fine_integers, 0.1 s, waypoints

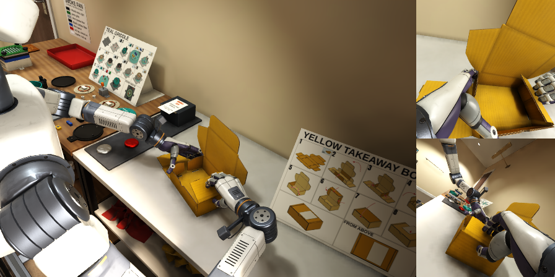R 510 -94 876, 5 69 -72, 5 72 69, 36, tips 15 21 124, 21 72 125, 4 72 125, -12 73 122, -27 74 110. L 529 67 846, -4 -81 -58, -98 -8 17, 96, tips 15 36 106, 21 -130 107, 4 -131 108, -12 -131 104, -30 -124 85. Base. Camera 72 -609 1575, 50 64 -59, 81 -58 6
51011,-9422,87628,991,28929,11557,3562,1543,2126,12419,2058,7201,12522,412,7174,12501,-1238,7256,12169,-2726,7408,10951,52865,6683,84580,17479,-14735,7209,9600,1538,3638,10626,2106,-12979,10698,367,-13077,10836,-1241,-13058,10438,-3035,-12410,8458,0,0,0

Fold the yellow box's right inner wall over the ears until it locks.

51034,-8893,86392,1031,29998,8653,3672,1541,2061,12441,2145,7240,12508,430,7270,12563,-1215,7239,12192,-2722,7424,10951,52970,6701,84046,17499,-14856,7291,9600,812,3346,10711,2113,-12902,10772,361,-13075,10795,-1253,-13129,10413,-3038,-12565,8368,-1,-10,0
